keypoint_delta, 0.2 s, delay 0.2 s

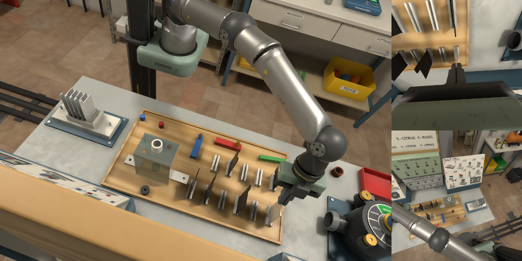R 325 639 247, -6 98 -20, 96 0 -28, 1. Base. Camera 757, 10 81 58, 99 -13 0

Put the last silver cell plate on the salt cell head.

R497456504505501499496501502
